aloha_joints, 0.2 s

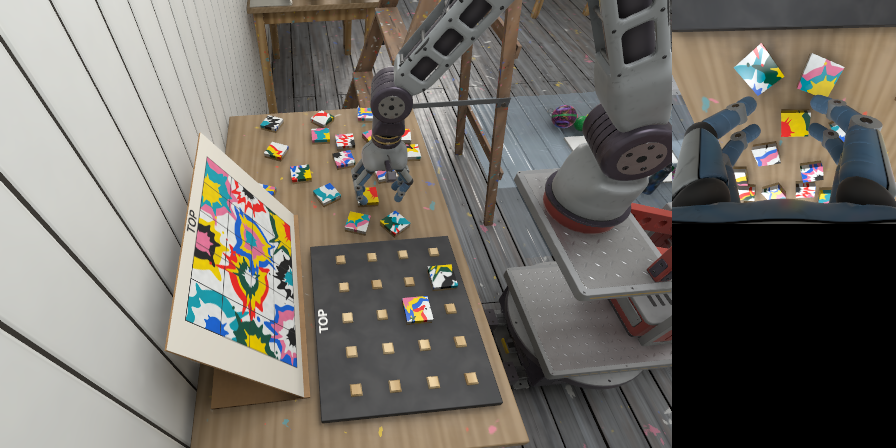R joints 9 25 122 1 33 -10, 744 -67 72, 1 1 -100, 100 0 1, 59, tips 19 -38 147, 18 38 147, -18 38 146, -18 -38 146. Torso joints 386. Camera 896 555 746, -5 -62 -78, -100 9 -1
[0.154, 0.433, 2.122, 0.023, 0.579, -0.176, 0.47, 0.019, -0.038, 0.147, 0.018, 0.038, 0.147, -0.018, 0.038, 0.146, -0.018, -0.038, 0.146, 0.386]

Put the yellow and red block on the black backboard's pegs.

[0.210, 0.473, 2.066, 0.004, 0.590, -0.208, 0.48, 0.019, -0.038, 0.147, 0.018, 0.039, 0.147, -0.018, 0.039, 0.146, -0.018, -0.038, 0.146, 0.386]
